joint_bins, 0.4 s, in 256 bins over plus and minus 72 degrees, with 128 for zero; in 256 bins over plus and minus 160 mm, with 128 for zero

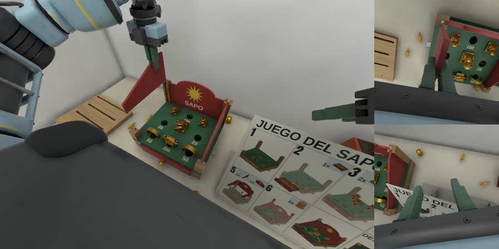R joints 110 42 -51 128 -103 101 53, 465 -145 326, 52 24 -82, 43 -90 0, 49. L joints 133 55 -87 91 -80 107 38, 517 351 291, 0 0 -100, -1 -100 0, 7. Torso joints 410. Base. Camera 178 35 509, 55 29 -78, 47 -88 0

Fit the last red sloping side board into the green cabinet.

128 128 128 128 128 128 128 114 127 128 128 129 127 127 129 0 128 128 128 128
